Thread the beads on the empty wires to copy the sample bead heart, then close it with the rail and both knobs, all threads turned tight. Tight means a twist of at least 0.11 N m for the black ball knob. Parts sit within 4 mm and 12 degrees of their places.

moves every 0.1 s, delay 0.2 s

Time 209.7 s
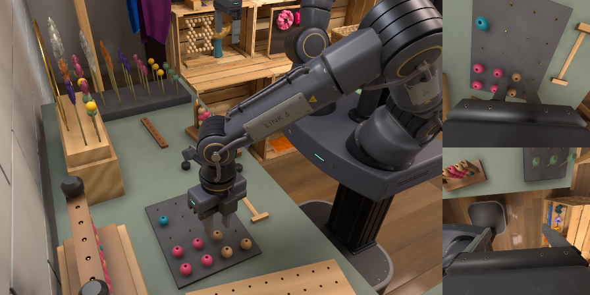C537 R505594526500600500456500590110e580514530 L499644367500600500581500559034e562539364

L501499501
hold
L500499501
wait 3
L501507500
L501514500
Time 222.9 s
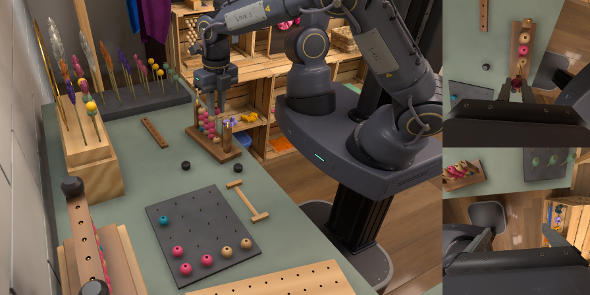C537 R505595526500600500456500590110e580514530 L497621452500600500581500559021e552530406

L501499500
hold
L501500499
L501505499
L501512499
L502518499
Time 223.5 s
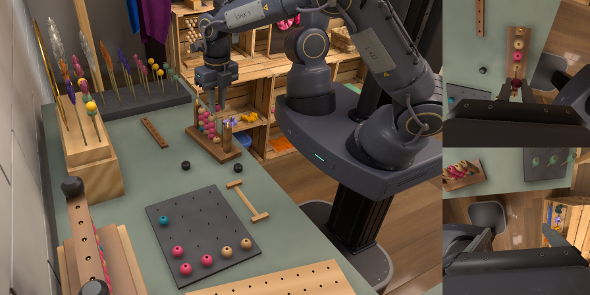C537 R505594526500600500456500590110e580514530 L498621453500600500581500559021e552530407

L502522499
L501529499
L501535500
L501533500
L501525499500500501513
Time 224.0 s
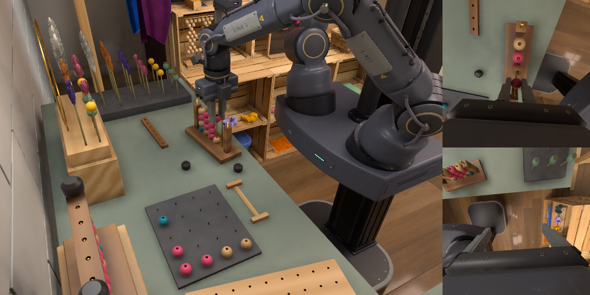C537 R505594526500600500456500590110e580514530 L498633453500600500581500559021e547535409

L501513499
hold
hold
hold
hold
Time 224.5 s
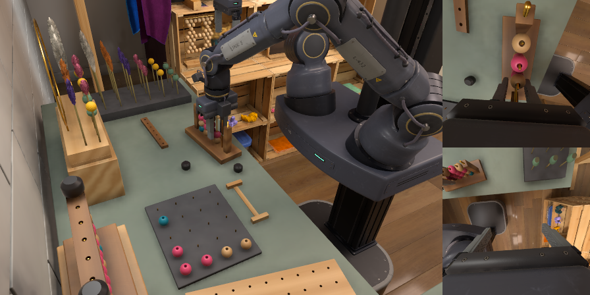C537 R505594526500600500456500590110e580514530 L498642453500600500581500559034e545538410

hold
hold
hold
L501500499
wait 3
L503484497
L505469495
L506455493
L506451488
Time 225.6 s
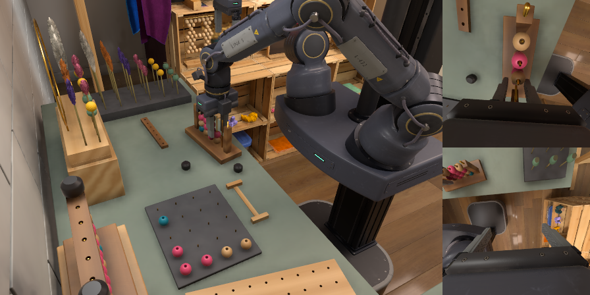C537 R505595526500600500456500590110e580514530 L498637452499600500581501559034e547535408

L500460474
L495476459
L490494449
L489504446
L488511447
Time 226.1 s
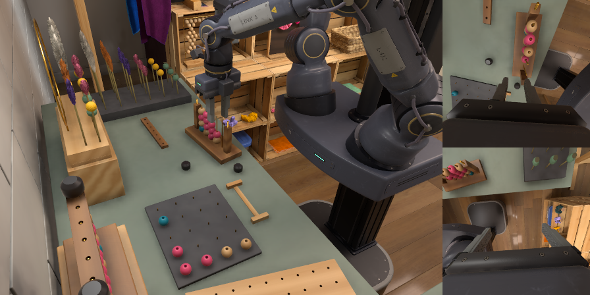C537 R505594526500600500456500590110e580514530 L497621436499600500581500559034e556528397

L488513447500500500500
L489515448
L489515447e497513473
L489515449
L488515447
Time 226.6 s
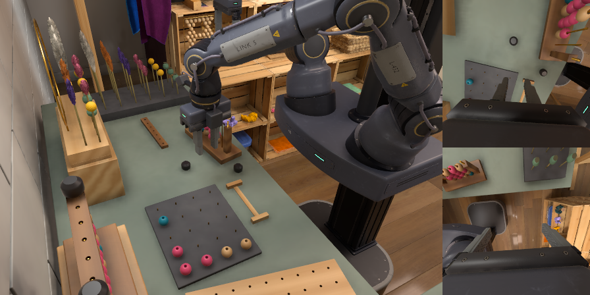C537 R505594526500600500456500590110e580514530 L491628409500600500581500558034e555532384

L489515449
L489515447
L488516447
L488516447
L489515448
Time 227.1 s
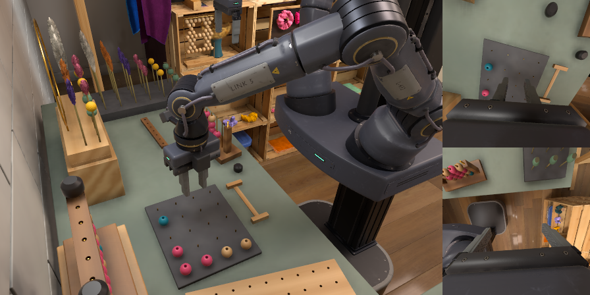C537 R505594526500600500456500590110e580514530 L484636382500600500581500558034e553541372

L489514450
L490512457
L493509467
L497505482
hold
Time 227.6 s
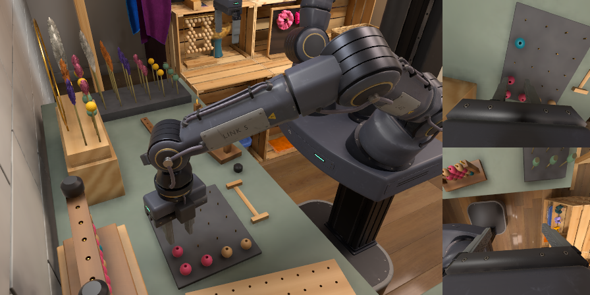C537 R505594526500600500456500590110e581514530 L479643358500600501581500558034e550552364

L500499500
hold
hold
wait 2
L501499501
hold
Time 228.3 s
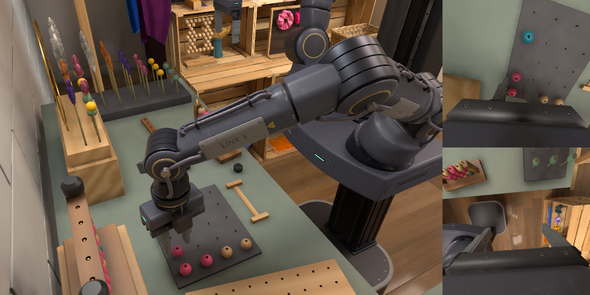C537 R505594526500600500456500590110e581514530 L478644357500600500581500558034e550553364

L500499501
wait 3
L501507500
L501514500
L502518500
L502516500
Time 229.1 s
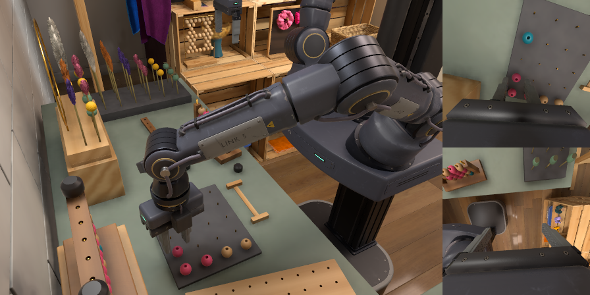C537 R505594526500600500456500590110e581514530 L478646357500600500581500558034e549555364

L501510500
hold
L501500500
L501499500500500500485
hold
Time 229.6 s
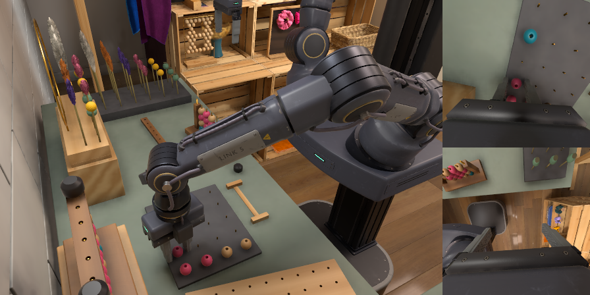C537 R505594526500600500456500590110e581514530 L478651357500600500581500559034e548557363

hold
hold
hold
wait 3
L501484500500500500493
L502470504
